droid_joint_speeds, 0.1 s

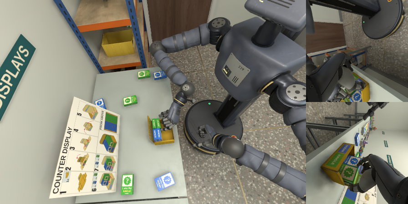R joints 76 23 -96 121 11 -73 18, 515 28 92, 78 -23 -58, 28 96 0, 43, tips 16 7 124, 15 87 125, 6 43 74, -10 41 63, -22 40 57. L joints 75 77 -88 135 97 -49 -107, 384 178 70, 64 -29 -71, 69 63 36, 43, tips 15 -7 124, 15 -86 126, 6 -43 74, -10 -40 66, -22 -39 59. Torso joints 616. Base. Camera 595 310 829, -10 -49 -87, -92 37 -11

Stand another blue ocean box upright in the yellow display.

[0.00, 0.03, 0.02, 0.04, 0.03, 0.01, 0.01, 0.55, -0.001, -0.015, 0.000, 0.000, 0.023, 0.000, 0.000, 0.000, 0.000, 0.000, 0.001, 0.012, -0.002, -0.001, 0.014, 0.00, 0.01, 0.00, 0.00, 0.00, 0.00, 0.00, 0.56, 0.000, 0.000, 0.000, 0.000, 0.000, 0.000, 0.000, 0.000, 0.000, 0.000, 0.000, 0.000, 0.000, 0.000, 0.000, 0.000, 0.000, 0.000, 0.00]
